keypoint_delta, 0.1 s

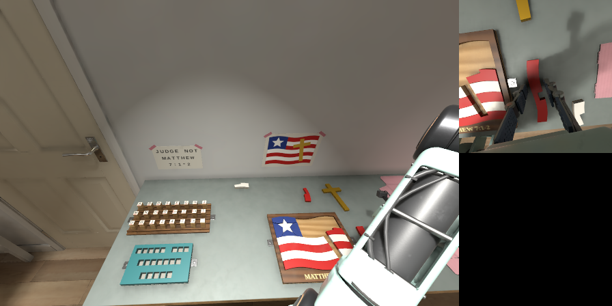R 553 661 323, 0 100 -1, 98 0 18, 43. Base. Camera 1491, 0 60 80, 100 0 0

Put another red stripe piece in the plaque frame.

R500500500526500504474500495
